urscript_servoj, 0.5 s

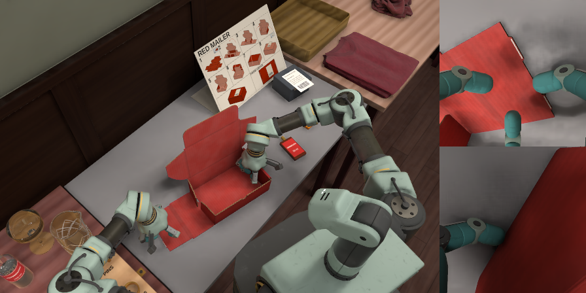R joints 87 31 -112 96 -117 78 134, 499 -159 0, 0 1 -100, 0 100 1, 12, tips 0 -17 132, 8 6 130, -13 8 130. L joints 84 50 -103 106 -113 75 127, 466 219 27, 0 -22 -98, -4 97 -22, 44, tips 0 30 133, 26 -15 132, -26 -15 133. Torso joints 332. Base. Camera -65 337 1185, 50 -32 -81, -54 -84 0
servoj([1.5264, 0.5486, -1.9604, 1.6813, -2.0461, 1.3613, 2.3402]) # right
rq_move(233) # right
set_thumb([0.000, -0.017, 0.132]) # right
set_index([0.008, 0.006, 0.130]) # right
set_middle([-0.013, 0.008, 0.130]) # right
servoj([1.4593, 0.8776, -1.7957, 1.8519, -1.9690, 1.3011, 2.2105]) # left
rq_move(177) # left
set_thumb([0.000, 0.030, 0.133]) # left
set_index([0.026, -0.015, 0.132]) # left
set_middle([-0.026, -0.015, 0.133]) # left
set_torso([0.332])
set_base([0.000, 0.000, 0.0000])

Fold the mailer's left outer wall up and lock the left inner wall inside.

servoj([1.5173, 0.5482, -1.9647, 1.6735, -2.0493, 1.3564, 2.3393]) # right
rq_move(230) # right
set_thumb([0.000, -0.016, 0.132]) # right
set_index([0.009, 0.006, 0.132]) # right
set_middle([-0.015, 0.008, 0.133]) # right
servoj([1.4102, 0.8630, -1.7943, 1.8220, -1.9883, 1.2561, 2.2174]) # left
rq_move(176) # left
set_thumb([0.000, 0.030, 0.132]) # left
set_base([0.000, 0.000, 0.0003])
